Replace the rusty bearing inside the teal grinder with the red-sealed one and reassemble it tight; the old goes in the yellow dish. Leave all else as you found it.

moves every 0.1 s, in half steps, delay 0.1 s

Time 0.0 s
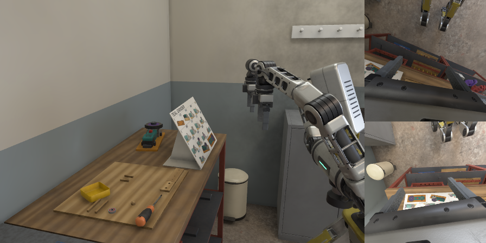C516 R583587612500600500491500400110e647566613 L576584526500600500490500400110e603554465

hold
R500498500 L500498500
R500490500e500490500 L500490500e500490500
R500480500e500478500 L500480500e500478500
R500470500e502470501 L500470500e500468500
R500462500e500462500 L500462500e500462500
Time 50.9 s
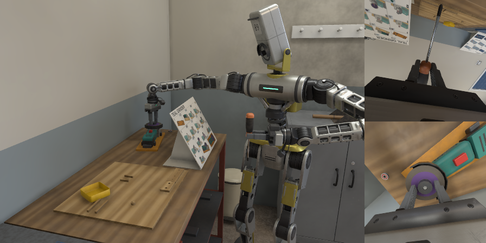C516 R451626682500600500446500416045e521565698 L561594530401500515485500401026e684576506

R500500500500616500500
R500500500500616500500e500504500
R500500500500618500500
R500500500500618500500e504504501
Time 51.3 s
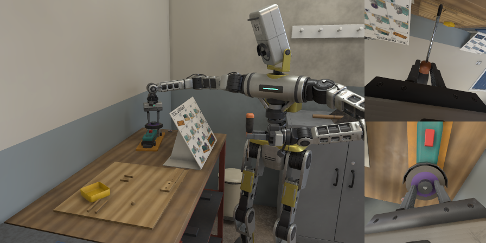C516 R451626682500600500400500498045e521565698 L561594530401500515485501401026e684577506

R500500500500616500500
R500500500500616500500
R500500500500618500500e502504501
R501500498500618500500
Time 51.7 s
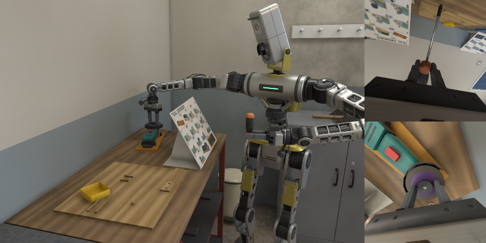C516 R451626682500600500434500576045e521565698 L561594530401500515485501401026e684576506

R500500500500616500500
R500500500500616500500e498504499
R500500500500618500500
R500500500500618500500
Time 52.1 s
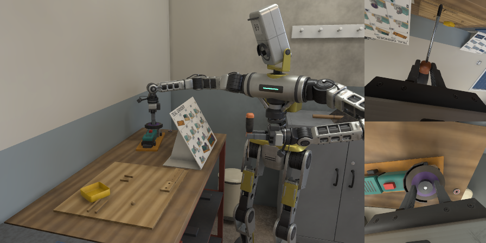C516 R451626682500600500505500600045e521565698 L561594530401500515485500401026e684576506

R500500500500616500500e500504500
R500500500500616500500
R502500501500618500500
R500500500500618500500e498504499
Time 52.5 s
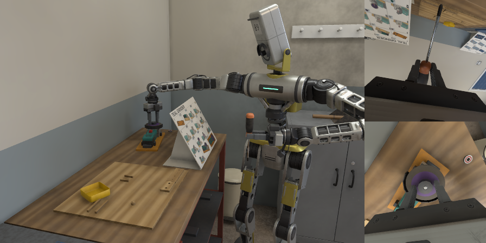C516 R451626682500600500580500561045e521566699 L561594530401500515485501401026e684577506

R500500500500616500500
R500500500500616500500
R502500501500618500500e500504500
R500500500500618500500
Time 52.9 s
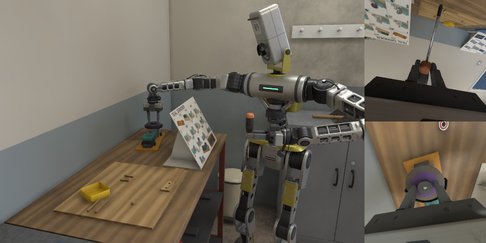C516 R451625682499600500595501467045e521566699 L561594530401500515485500401026e684576506

R500500500498608499500
R500500500500568500500
R500500500500526500500
hold
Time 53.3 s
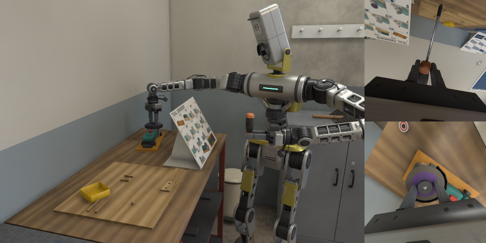C516 R451626682500600500565500424045e521566699 L561594530401500515485501401026e684576506

hold
R500500500500498500460
R500500500500498500460
R500500500500500500466
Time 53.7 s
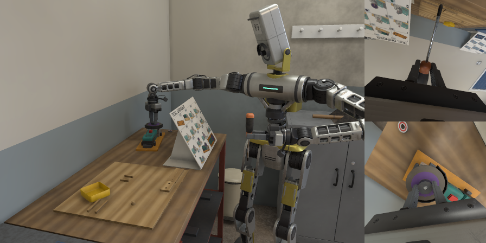C516 R451626682500600500566500425034e521566699 L561594530401500515485501401026e684576506

hold
R500500500500492500500
R500500500500450500500e498506499
R500500500500406500500
R500500500500386500500
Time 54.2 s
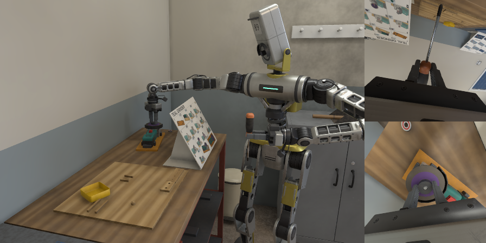C516 R451626682500600500582500443034e521566699 L561594530401500515485501401026e684577506

R500500500500384500500e500498500
R500500500500384500500
R500500500500382500500e498502499
R500500500500382500500
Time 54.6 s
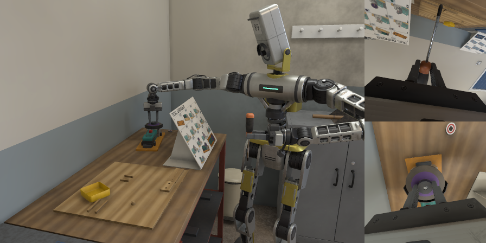C516 R451626682500600500597500526033e521566698 L561594530401500515485500401026e684576506

R500500500500382500500
R500500500500382500500e500500500
R500500500500384500500
R500500500500384500500
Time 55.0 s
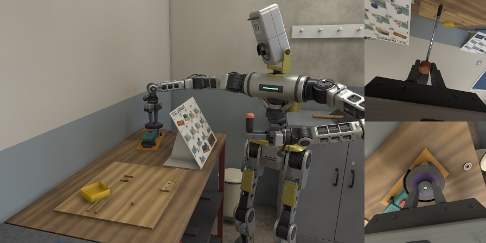C516 R451625682500600500542500591033e521566698 L561594530401500515485501401026e684577506

R500500500500382500500e500498500
R500500500500382500500
R500500500500382500500e498506499
R500500500500382500500
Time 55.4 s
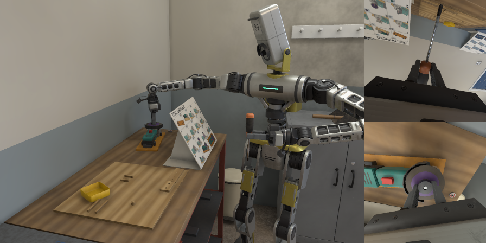C516 R451625682500600500458500591033e521565698 L561594530401500515485501401026e684576506

R500500500500384500500
R500500500500384500500
R500500500500382500500e500502500
R500500500500382500500
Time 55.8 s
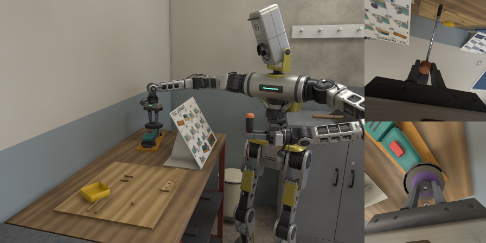C516 R451625682500600500407500537033e521565699 L561594530401500515485500401026e684576506

R500500500500384500500
R500500500500384500500e500500500
R500500500500382500500
R500500500500382500500
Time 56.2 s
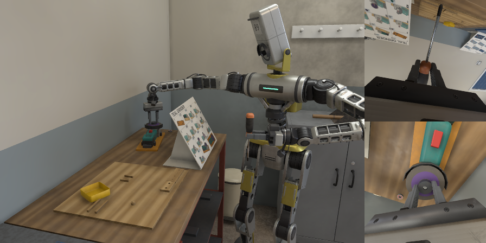C516 R451625682500600500418500443033e521565699 L561594530401500515485501401026e684577506

R500500500500390500500e498504499
R500500500500430500500
hold
hold
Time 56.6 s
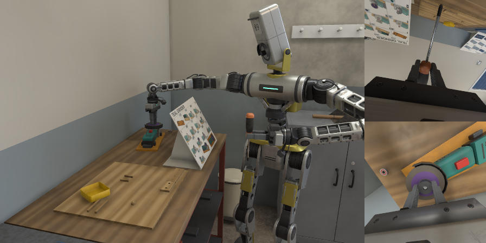C516 R451625682500600500468500405033e521565699 L561594530401500515485500401026e684576506

hold
R500500500500500500512
hold
hold
